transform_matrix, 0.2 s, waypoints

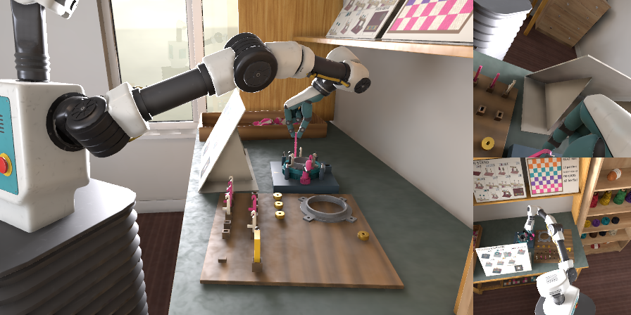R 507 -436 202, -1 2 -100, -15 99 3, 0, tips 15 39 124, 16 53 126, 6 45 63, -10 42 56, -22 42 51. Base. Camera -401 -764 477, 81 47 -34, 50 -87 -2
matrix: -0.988 -0.154 -0.011 0.507 -0.154 0.988 0.025 -0.436 0.007 0.026 -1.000 0.202; gripper: 0.000; thumb: 0.015 0.039 0.124; index: 0.016 0.053 0.126; middle: 0.006 0.045 0.063; ring: -0.010 0.042 0.056; little: -0.022 0.042 0.051
base: 0.000 0.000 0.000

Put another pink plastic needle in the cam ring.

matrix: -0.987 0.158 0.008 0.539 0.159 0.987 0.025 -0.444 -0.004 0.026 -1.000 0.201; thumb: 0.016 0.050 0.120; index: 0.018 0.042 0.121
